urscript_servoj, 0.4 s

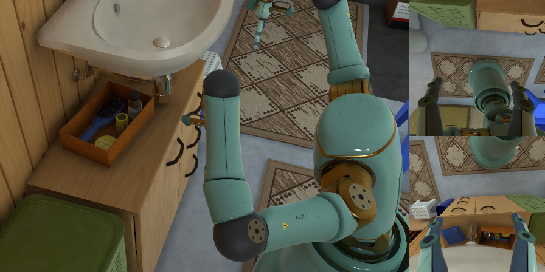R joints 168 51 -101 100 132 -115 -35, 364 -192 576, 0 0 -100, 0 100 0, 83, tips 0 -50 96, 0 49 97. L joints 136 47 -74 110 120 -115 162, 385 147 506, 0 0 -100, 0 -100 0, 83, tips 0 50 96, 0 -49 97. Torso joints 23. Camera 283 780 1214, 13 -68 -72, -96 -26 7
servoj([2.9308, 0.8834, -1.7643, 1.7418, 2.3106, -2.0134, -0.6025]) # right
rq_move(0) # right
set_thumb([0.000, -0.050, 0.096]) # right
set_index([0.000, 0.049, 0.097]) # right
servoj([2.3801, 0.8269, -1.2847, 1.9166, 2.0972, -2.0084, 2.8230]) # left
rq_move(0) # left
set_thumb([0.000, 0.050, 0.096]) # left
set_index([0.000, -0.049, 0.097]) # left
set_torso([0.023])

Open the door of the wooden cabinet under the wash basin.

servoj([2.8803, 0.9226, -1.7292, 1.7774, 2.2846, -1.9844, -0.5330]) # right
set_thumb([0.000, -0.045, 0.096]) # right
set_index([0.000, 0.046, 0.097]) # right
servoj([2.3486, 0.8369, -1.2777, 1.9658, 2.0503, -1.9598, 2.7750]) # left
rq_move(13) # left
set_thumb([0.000, 0.043, 0.096]) # left
set_index([0.000, -0.039, 0.097]) # left
